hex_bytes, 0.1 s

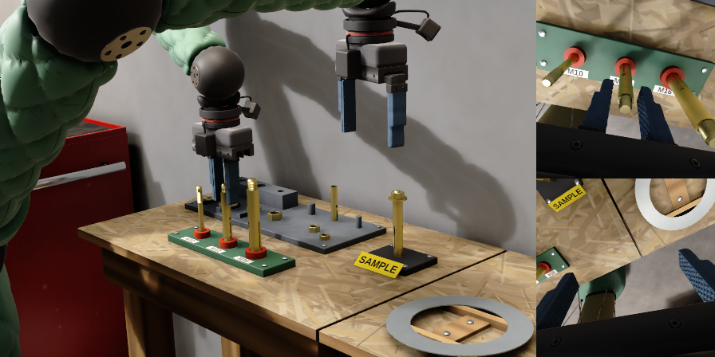R 129 256 1199, 0 100 0, 44 0 -90, 110. L -91 413 1458, 0 100 0, 64 0 -76, 28. Camera 506, -1 26 97, 100 5 0

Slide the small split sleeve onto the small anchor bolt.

8008008008008008000007FF7FC6F1800800800BF4
